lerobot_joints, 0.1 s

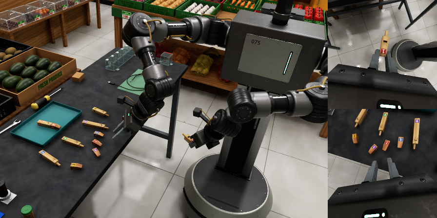R joints 105 35 -134 103 -78 -26 41, 558 -459 78, 29 -56 -78, -88 -47 1, 28. L joints 89 -9 -93 61 -64 26 -135, 504 -157 116, -28 -47 -84, -86 50 0, 17. Torso joints 697. Camera 1297 1 843, -76 -28 -59, -39 92 7
{"right_j1.pos": 105.0, "right_j2.pos": 35.4, "right_j3.pos": -133.5, "right_j4.pos": 102.5, "right_j5.pos": -78.3, "right_j6.pos": -25.8, "right_j7.pos": 40.7, "right_grip.pos": 25, "left_j1.pos": 89.3, "left_j2.pos": -8.6, "left_j3.pos": -93.5, "left_j4.pos": 60.9, "left_j5.pos": -64.4, "left_j6.pos": 25.9, "left_j7.pos": -135.1, "left_grip.pos": 15, "t1.pos": 696.6}

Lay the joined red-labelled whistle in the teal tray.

{"right_j1.pos": 100.3, "right_j2.pos": 29.8, "right_j3.pos": -134.0, "right_j4.pos": 81.3, "right_j5.pos": -82.0, "right_j6.pos": -13.3, "right_j7.pos": 47.5, "right_grip.pos": 25, "left_j1.pos": 89.2, "left_j2.pos": -8.7, "left_j3.pos": -93.6, "left_j4.pos": 60.7, "left_j5.pos": -64.3, "left_j6.pos": 25.9, "left_j7.pos": -135.2, "left_grip.pos": 0, "t1.pos": 697.8}
